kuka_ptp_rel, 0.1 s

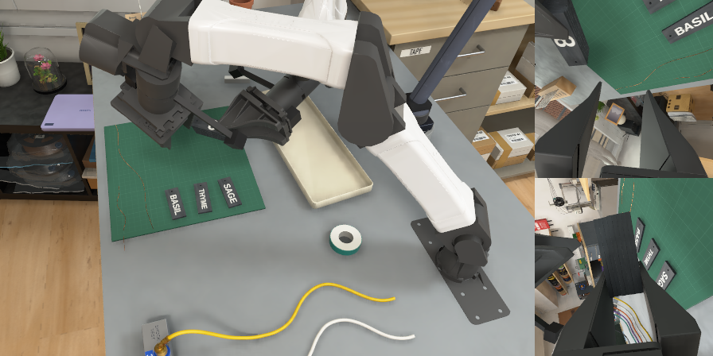R joints 57 7 146 -38 118 -85, 377 -28 84, 83 42 -37, -27 -27 -92, 31. L joints 29 43 45 71 66 -17, 459 16 130, 9 -51 -85, 78 57 -26, 46. Camera 476 586 640, -20 -64 -74, -96 28 1

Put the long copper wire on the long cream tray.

R: PTP_REL {A1 -1.02, A2 -0.99, A3 -0.87, A4 2.31, A5 -0.67, A6 3.91}
R: GRIP(28.7)
L: PTP_REL {A1 -0.90, A2 0.34, A3 0.85, A4 -0.72, A5 -0.25, A6 -5.10}
L: GRIP(45.7)
